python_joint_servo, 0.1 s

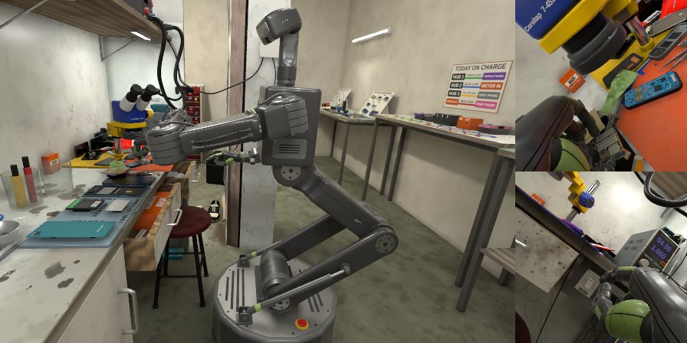R joints -64 40 27 109 23 26 23, 283 -448 636, 71 5 -70, 70 5 71, 0, tips 33 78 95, 29 110 121, 6 40 64, -10 38 59, -22 38 54. L joints 76 16 -85 104 29 -83 77, 514 -50 767, 23 -3 -97, -95 20 -23, 21, tips 17 -21 107, 17 -71 108, 6 -45 65, -10 -42 58, -22 -41 52. Torso joints 228. Base. Camera 168 978 1071, -7 -95 -30, -100 6 5
right.servo_j([-1.115, 0.702, 0.465, 1.906, 0.406, 0.462, 0.403])
right.gripper.move(0.000)
right.move_thumb(0.033, 0.078, 0.095)
right.move_index(0.029, 0.110, 0.121)
right.move_middle(0.006, 0.040, 0.064)
right.move_ring(-0.010, 0.038, 0.059)
right.move_little(-0.022, 0.038, 0.054)
left.servo_j([1.328, 0.272, -1.476, 1.823, 0.499, -1.447, 1.338])
left.gripper.move(0.021)
left.move_thumb(0.017, -0.021, 0.107)
left.move_index(0.017, -0.071, 0.108)
left.move_middle(0.006, -0.045, 0.065)
left.move_ring(-0.010, -0.042, 0.058)
left.move_little(-0.022, -0.041, 0.052)
torso.move(0.228)
base.move(0.000, 0.000, 0.000)

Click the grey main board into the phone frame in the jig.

right.servo_j([-1.115, 0.702, 0.465, 1.905, 0.406, 0.462, 0.403])
right.move_index(0.029, 0.110, 0.122)
right.move_middle(0.005, 0.040, 0.065)
right.move_ring(-0.010, 0.038, 0.058)
left.servo_j([1.303, 0.397, -1.443, 1.864, 0.479, -1.423, 1.347])
left.gripper.move(0.006)
left.move_thumb(0.017, -0.024, 0.105)
left.move_index(0.018, -0.065, 0.106)
left.move_ring(-0.010, -0.041, 0.058)
left.move_little(-0.021, -0.041, 0.052)
